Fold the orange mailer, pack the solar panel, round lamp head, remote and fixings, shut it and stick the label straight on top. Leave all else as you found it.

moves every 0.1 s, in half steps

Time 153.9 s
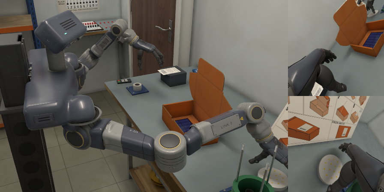C527 R611673435500600500589500455096t515472614i521619616m504620617r488621613l472616593e518631410 L506631574521598496404522519085t515503624i521403625m504403625r487403622l472402606e422638615

R499542498t500505503i500499500r500495504l501497503
R498528499t500497497i500496502m500496502r500497502l500498502
R498514499t500500499i500495503
Rt500501500i500496503
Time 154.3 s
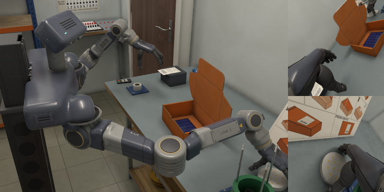C527 R611678435500600500589500455096t515474615i521616618m504616619r488617616l472613596e518635410 L506631574521598496404522519085t515503624i521403625m504403625r487403622l472402606e422638615

hold
Rt500502502
Rt500504502
Rt500507503i500496502m500498501
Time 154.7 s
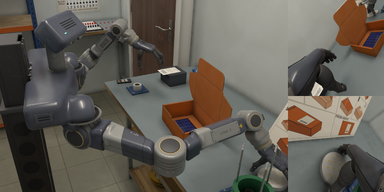C527 R611678435500600500589500455096t515478618i521615618m504615620r488616616l472613596e518635410 L506631574521598496404522519085t515503624i521403625m504403625r487403622l472402606e422638615

Rt500499500i500499501m500500501
Rt500500501m500501500
Rt500499499
R496498499
hold
